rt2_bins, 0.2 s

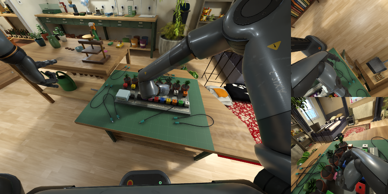R 609 -109 103, 80 9 -59, -3 -98 -19, 0, tips 17 34 107, 25 57 109, 6 45 63, -14 43 56. L 534 418 258, 80 -21 -57, 57 -7 82, 71, tips 17 13 122, 29 -105 123, 6 -43 75, -13 -40 67. Base. Head -1 47. Camera 129 -2 527, 68 -2 -74, -3 -100 0

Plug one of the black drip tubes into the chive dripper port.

0 130 128 128 126 126 131 255 128 128 128 128 128 128 128 128 128 128 128 128 128 128 128 128 128 128 67 128 128 128 128 128 128 128 128 128 128 128 128 128 128 128 128 128
